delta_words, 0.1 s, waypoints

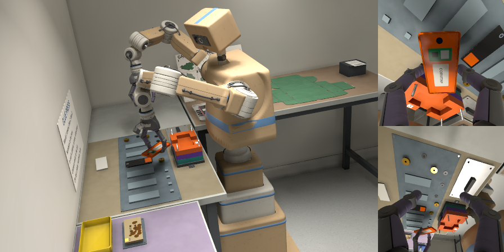R -301 628 1864, 10 97 -23, 92 0 39, 68, tips 0 -43 146, 0 42 146. L -227 709 1492, 6 99 9, -82 0 58, 54, tips 0 35 146, 0 -35 147. Base. Camera 810, -5 39 92, 99 12 0

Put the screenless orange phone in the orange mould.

R right 0 tipaway 0 open 1t500499500i500500500 L right 64 up 29 away 62 ccw 27 tipright 1 close 14t500491498i500514497
